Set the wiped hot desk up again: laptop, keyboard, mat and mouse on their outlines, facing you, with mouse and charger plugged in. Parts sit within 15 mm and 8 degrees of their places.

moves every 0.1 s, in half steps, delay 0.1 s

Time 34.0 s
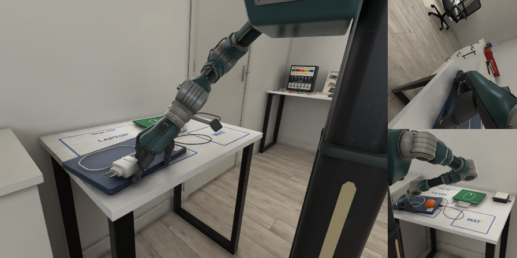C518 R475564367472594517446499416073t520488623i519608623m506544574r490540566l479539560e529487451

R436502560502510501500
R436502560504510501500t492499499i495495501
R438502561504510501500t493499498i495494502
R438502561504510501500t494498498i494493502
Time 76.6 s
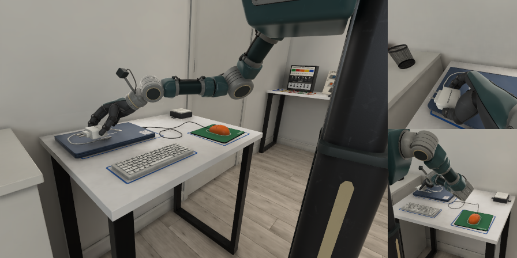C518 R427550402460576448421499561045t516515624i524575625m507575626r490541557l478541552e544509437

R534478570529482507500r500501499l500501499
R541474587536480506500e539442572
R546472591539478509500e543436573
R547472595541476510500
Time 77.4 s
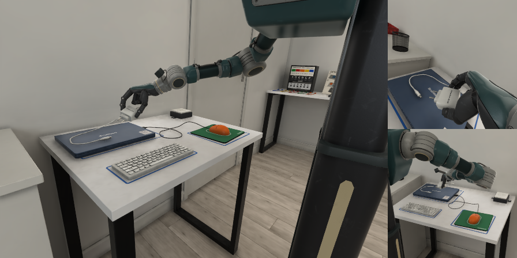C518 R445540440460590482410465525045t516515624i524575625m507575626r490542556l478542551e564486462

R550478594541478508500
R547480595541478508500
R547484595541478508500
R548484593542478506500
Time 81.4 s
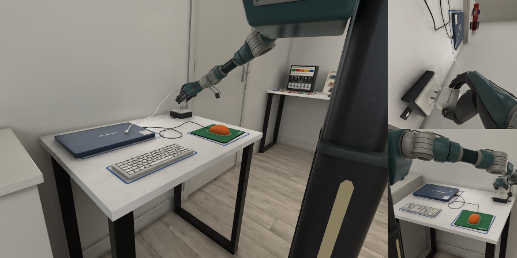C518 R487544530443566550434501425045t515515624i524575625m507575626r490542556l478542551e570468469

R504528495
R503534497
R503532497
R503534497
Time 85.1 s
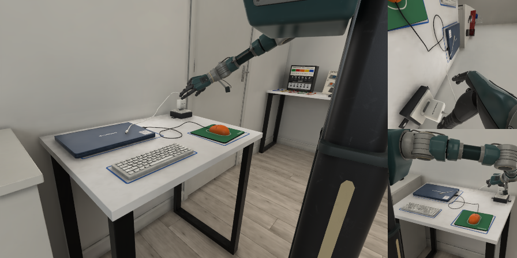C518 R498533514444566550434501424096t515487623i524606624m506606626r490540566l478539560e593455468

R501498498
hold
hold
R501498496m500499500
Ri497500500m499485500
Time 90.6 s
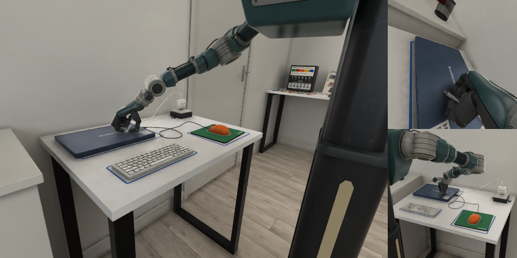C518 R438564434495600499401495485010t517529606i518565607m506543574r490540566l478539560e535479458

R501500496
R501502496
R501504496
R503506497
R503508497
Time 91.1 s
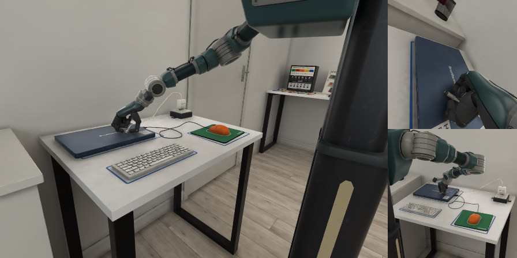C518 R438564434495600499401495485010t517529606i518565607m506543574r490540566l478539560e535479458

R501498498
hold
Rt500499501
hold
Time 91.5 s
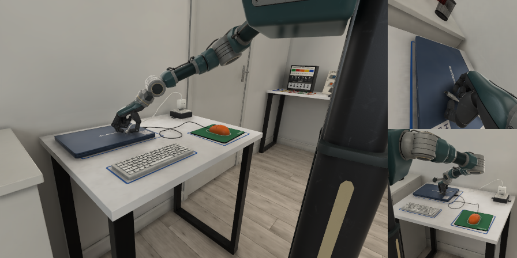C518 R438564434496600499401495485010t517529606i518565607m506543574r490540566l478539560e535479458

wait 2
R503502497
Rt500503500i500498500
Rt500505500i500495500
R501502496
Ri500495500
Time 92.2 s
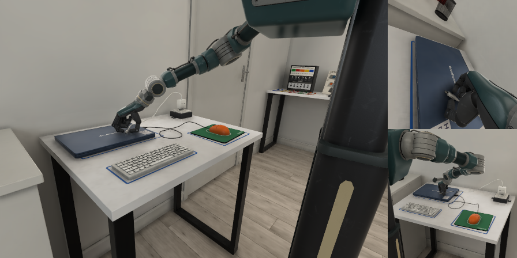C518 R439564434495600499401495485008t517531606i518563608m506543574r490540566l478539560e535479458

Ri500495500
Ri501495500
Rt501503500i501495500
Rt501503500i501495500
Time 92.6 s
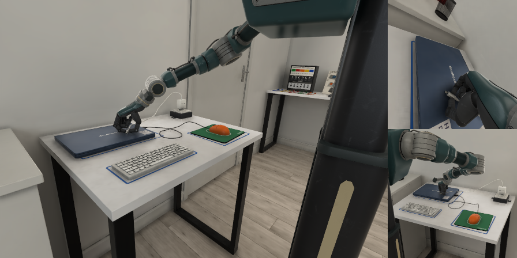C518 R439564434496600499401495485002t517533606i518557608m506543574r490540566l478539560e535479458

Rt501501500i500499500
Rt501506497i501494496m500500499r500500498l501500499
Rt501514492i502488491m500500497r500500497l501500497
Rt502519489i503483488
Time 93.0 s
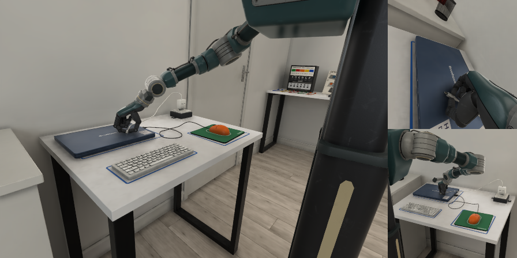C518 R438564434495600499401495485000t518534606i519555608m506543574r490540566l479539560e535479458

Rt502517490i503484489m500500497r500500497l501500497
R501496496t503517490i503482488m500500497r500500497l501500497
R501490498m500500497r500500497
R501484498m500500497r500500497l500500498
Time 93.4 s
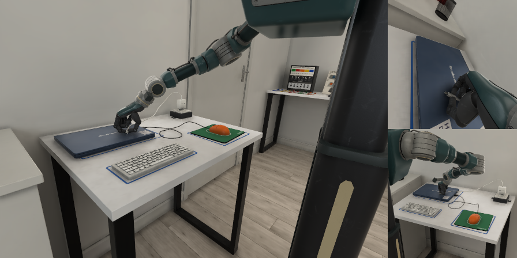C518 R438564434496600499401495485000t517537605i519554607m506544570r490540561l480539555e535479458

R501478498m500500497r500500497l500500498
R501478496
R501478498m500500497r500501498l500501498
R501486498
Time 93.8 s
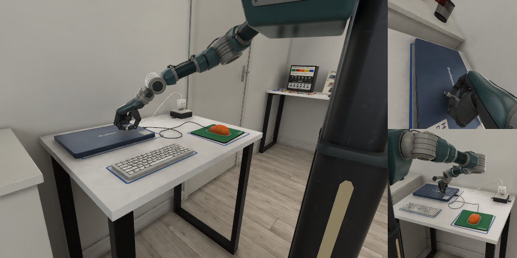C518 R438560433495600499401495485000t517537605i519554608m506544566r491540558l479539553e536478460

hold
Rm500501498r499501499l500501499
hold
hold
Rt503517490i504482487r500501499l500501500
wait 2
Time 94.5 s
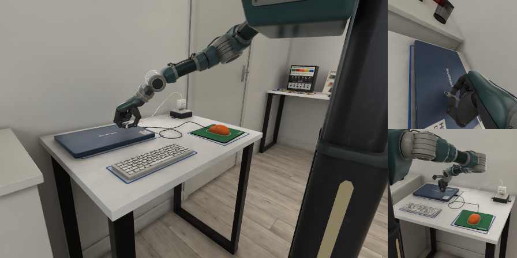C518 R438559434495600499401495485000t517537605i519554608m506545563r490542556l478542551e536477460

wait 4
R503496505501506502500
R504494516501514504500
R505494533502522507500
R505492545503530509500
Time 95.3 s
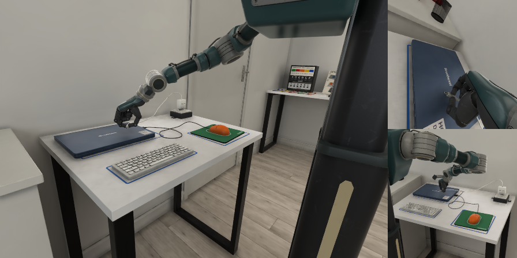C518 R439559435494600499401494489000t517537605i519554608m506545563r490542556l478542551e538478460

R508490559503538509500
R510490565503542509500
R511492570502546509500
R510498572500546506500e521520494
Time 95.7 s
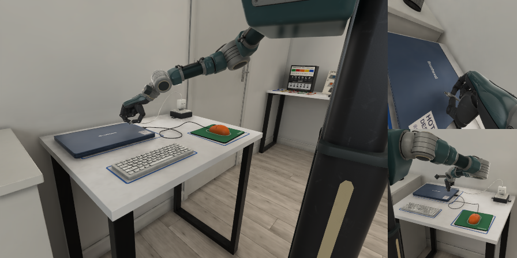C518 R440557447488599503402488513000t517537605i519554608m506545563r490542556l478542551e545484460

R508504573496546501500
R505510574493546496500
R504518570490544491500
R506520566489542488500
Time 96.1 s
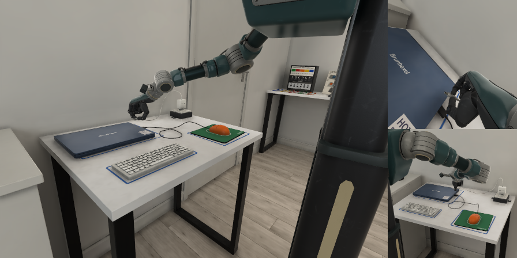C518 R442558464490599504413489547000t517537605i519554608m506545563r490542556l478542551e547487458

R504518557488536490500
R500518544490530493500
R492524519493520494500
R485528495497512495500
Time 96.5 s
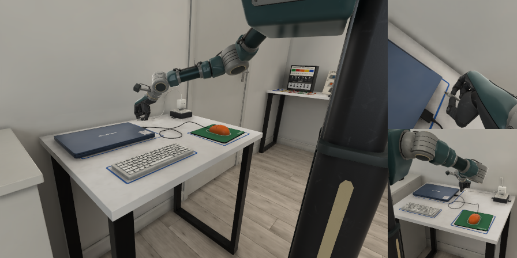C518 R443563475496600497426499567000t517537605i519554608m506545563r490542556l478542551e541488455

R482526484
R484520483
R493510488
hold
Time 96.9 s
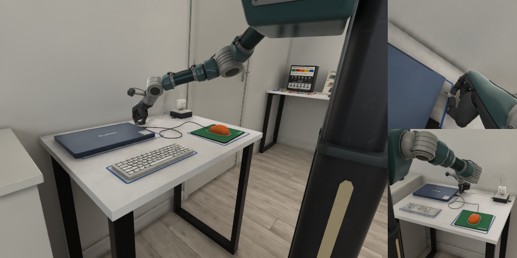C518 R439568472498600497428501570000t517537605i519554608m506545563r490542556l478542551e537491452

hold
hold
Rt503517491i504482486r500501499
hold
hold
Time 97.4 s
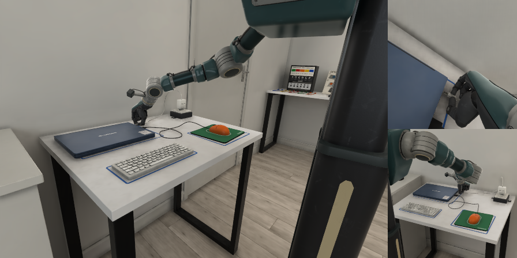C518 R439568472498600497428501570000t517537605i519554608m506545563r490543556l478542551e537491452

R499498496500502500500
R494498492499504502500
R481498478e479500492
R473498465500502500500
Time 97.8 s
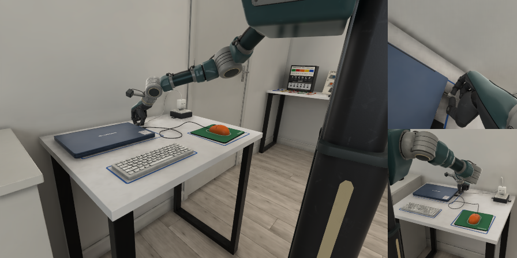C518 R438568471497600496429500571000t517537605i519554608m506545563r490543556l478542551e535491451

R477498470
hold
hold
hold
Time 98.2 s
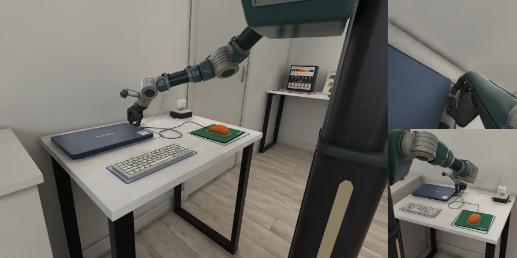C518 R435568468497600497430501571000t517537605i519554608m506545563r490543556l478542551e533491450

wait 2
R498496493506502495500
R496496493511504491500
R496496493510506493500
R497496491504508499500
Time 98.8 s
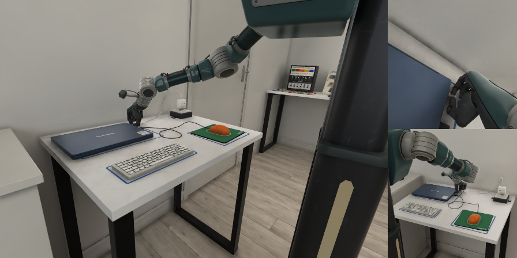C518 R435568468501600500431500572000t516537605i519554608m506545563r490543556l478542551e531491449

R498498493496508505500
R498498493489504509500
R497498495484496512500
R499498496486488513500
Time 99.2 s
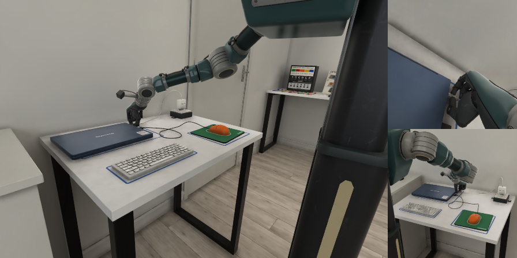C518 R435568467499600499434500576000t516537605i519554608m506545563r490543556l478542551e531492448

R500498494494484507500
R498496493502484499500
R498496491508492494500
R497496491510500493500
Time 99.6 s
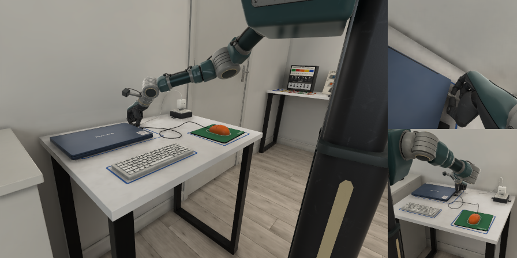C518 R435568467495600493428501569000t517537605i519554608m506545563r490543556l478542551e534491450

R498498491507506496500
R498498491
R498498491500504500500
R498498493
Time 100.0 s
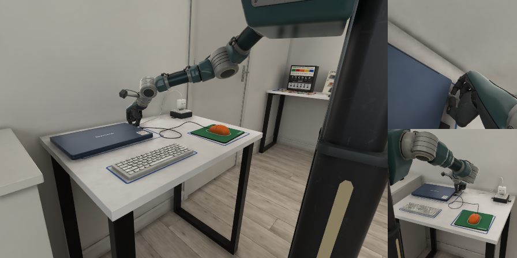C518 R435568467498600498429500571000t517537605i519554608m506545563r490543556l478542551e532492449

hold
Ri504481485
hold
R492498485
R483498474
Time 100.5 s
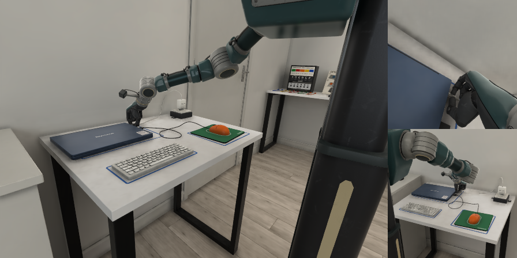C518 R434568467498600497430501571000t517537605i519554608m506545563r490543556l478542551e532492449

R477496470
R485496479
R495496490
hold
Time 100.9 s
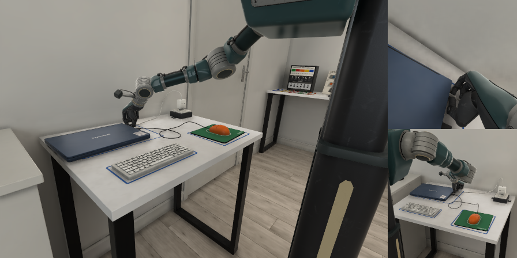C518 R431568464498600497430501571000t517537605i519554608m506545563r490543556l478542551e529492447

hold
Rt502508496i502489493
Rt500500499i500499500
R501496496t500499500i500501500
Rt500499500i500502500
Rt500498500i500502499
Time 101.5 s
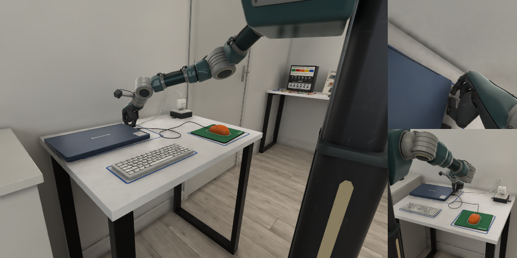C518 R431568463498600497430501571000t516535606i519556609m506545563r490543556l478542551e529492447

Rt500497501i500502499
Rt500492501i499510499m500499504r500498504l501498502
Rt500489500i498513500m500498507l501498503
Rt500492500m500499508r500498507l500498506
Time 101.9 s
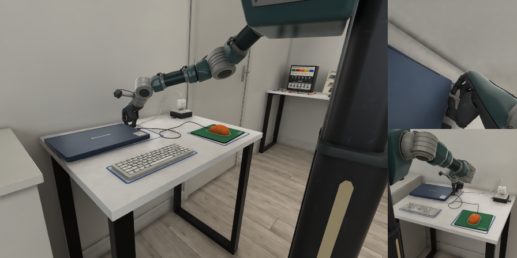C518 R431568463498600497430501571009t516529607i518563608m506544565r490542558l479541552e529492447

Rm500500506l500499505
Ri500501500m500501504
Rt501500500r500500502
R501494498m500500502r500500502l501500502
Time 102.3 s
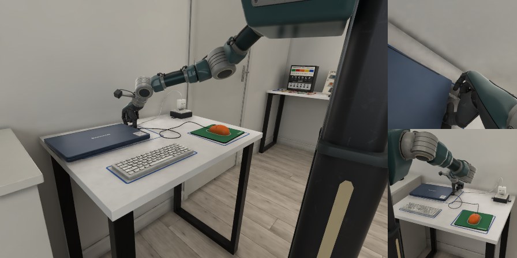C518 R431568463498600497430501571018t516523606i517570608m506543573r490541563l478539558e529492447

R501486498r500500502
R499468496e500484513
R498446491502498501500e505476520
R488438469505496506500e504482516
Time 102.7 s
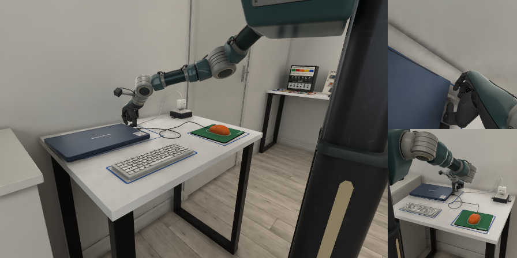C518 R431565463498600497430500571018t517523606i517570608m506543574r490541565l479539559e530491448

R474448438506494514500
R461462407506492521500
R453472390509492526500
R451478383509490526500e474526461
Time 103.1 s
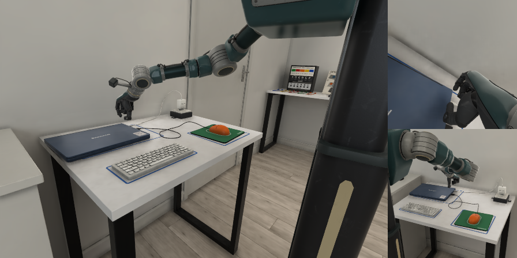C518 R425554451488599501427490568018t517523606i517570608m506543574r490541566l479539560e529492447

R452484381510490524500e467524455
R450486385509490519500e461520449
R452492386508490517500e457522441
R451498390506490514500e454518436
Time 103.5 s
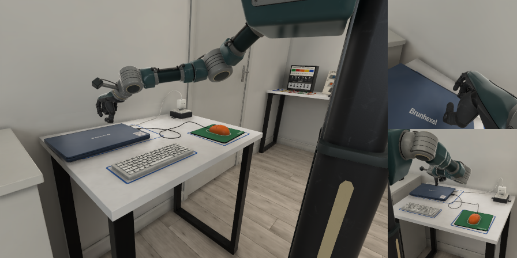C518 R415551431474596506426476563018t517523606i517570608m506543574r490541566l479539560e524495440

R450504394507492510500e450514429
R450510394507492506500e446510422
R452514394505492504500e445504417
R455516397505492504500e444490421
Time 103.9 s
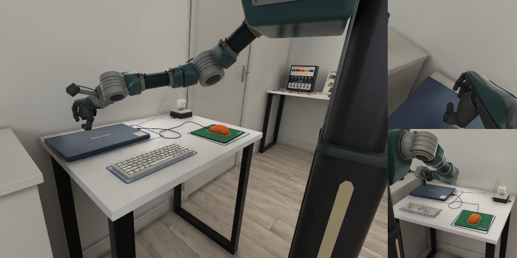C518 R403552407466594509424467556018t517523606i517570608m506543574r490541566l479539560e511498422

R457514404506492502500e443480423
R464510423504492501500e456482431
R476506447e472488446
R490504472502498501500e487494467
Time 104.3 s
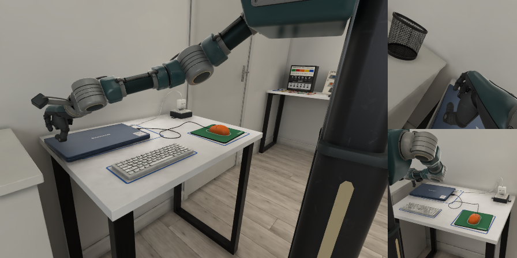C518 R395555391465593510422465551018t517523606i517570608m506543574r490541566l479539560e503496411

R497500489
R501500496
hold
hold
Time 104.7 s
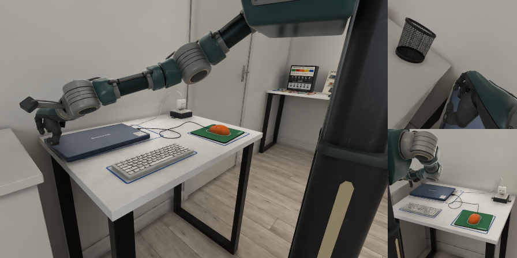C518 R394556387465593510421464550018t517523606i517570608m506543574r490541566l479539560e502495407

hold
R502498501
hold
hold
R502498501
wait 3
Rt504502501i499503502m500500501
Rt525515503i499520508m499499515r500499507l500500501
Rt544534496i501541507m498529545r498507532l500500514
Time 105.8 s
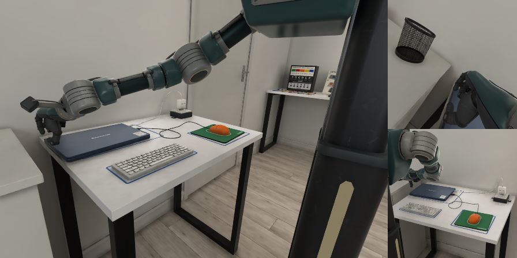C518 R394555387465593510421464550018t520525607i516572610m506543575r490540566l479539560e502495407

Rt544551482i505557494m497581544r494547553l492520539
Rt522558469i508546486m499601513r490591533l483562537
Rt495550470i509530483m500576486r493589502l481578512
Rt487530480m501532482r500554482l488561487
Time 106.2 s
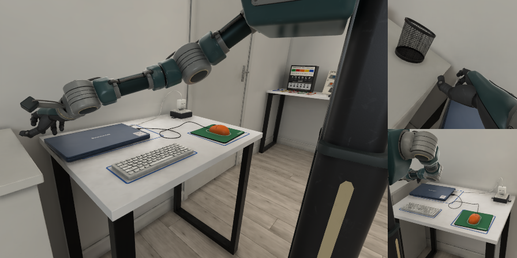C518 R394555387465593510421464550034t570573593i521629608m503616625r483585621l472560600e502495407

Rt491511493i502501499m501507494l496526485
Rt498494505i494477518m500480512r502495503l500506495
Rt495479513i491445529m499433515r502454517l502484510
Rt484465513i492421521m501404483r505413496l510441512
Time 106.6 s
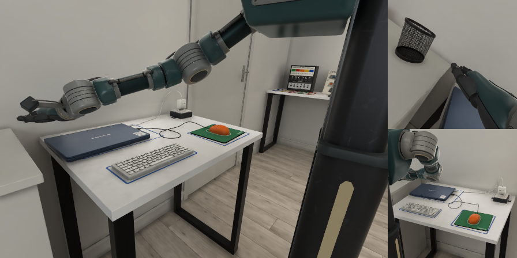C518 R394555387465593510421464550023t559601576i524635606m504643611r483637605l459620588e502495407

Rt471456503i498429506m502424457r506416459l516423483
Rt471463496i501460497m503465457r506452451l514442462
Rt481477494i501485497m501493480l510478462
Rt491490497m500498493
